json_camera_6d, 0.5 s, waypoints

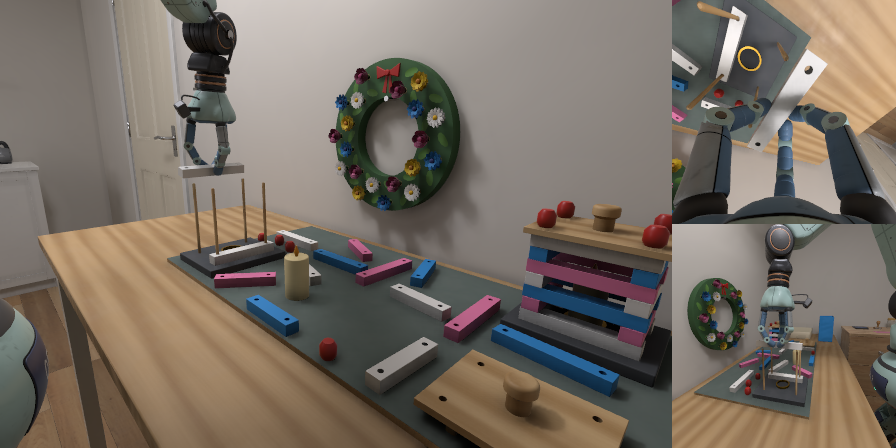R -261 -123 781, -10 94 32, -69 -30 66, 18, tips 0 -25 147, 9 8 145, -11 8 144. Base. Camera 283, 1 -97 -25
{"arm": {"position": [-0.261, -0.123, 0.781], "rotation": [-0.718, 0.161, -0.677, -0.690, -0.298, 0.660], "gripper": 0.018, "thumb": [0.000, -0.025, 0.147], "index": [0.009, 0.008, 0.145], "middle": [-0.011, 0.008, 0.144]}, "base": [0.000, 0.000, 0.000]}

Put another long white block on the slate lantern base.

{"arm": {"position": [-0.248, -0.103, 0.778], "rotation": [-0.702, 0.151, -0.695, -0.712, -0.163, 0.683], "gripper": 0.003, "thumb": [0.000, -0.015, 0.143], "index": [0.009, 0.000, 0.143], "middle": [-0.011, 0.003, 0.143]}, "base": [0.000, 0.000, 0.000]}
